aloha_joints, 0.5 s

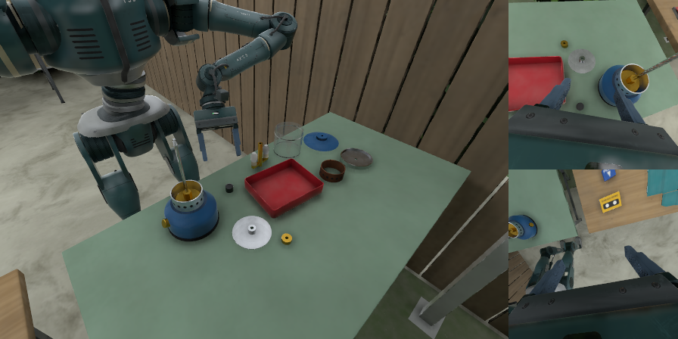R joints 153 -12 118 104 30 75 114, 323 -446 453, 0 0 -100, 0 -100 0, 110. L joints 77 51 -109 137 20 -64 80, 394 107 168, 60 -29 -74, -43 -90 0, 80. Torso joints 437. Base. Camera 857 -179 570, -58 50 -65, 65 76 0
[1.339, 0.891, -1.897, 2.390, 0.346, -1.110, 1.394, 0.73, 2.677, -0.213, 2.066, 1.818, 0.525, 1.309, 1.981, 1.00, 0.437, 0.000, 0.000, 0.000]

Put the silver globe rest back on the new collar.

[1.421, 1.269, -1.851, 2.341, 0.498, -0.994, 1.318, 0.68, 2.677, -0.213, 2.066, 1.818, 0.525, 1.308, 1.981, 1.00, 0.437, 0.000, 0.000, 0.000]
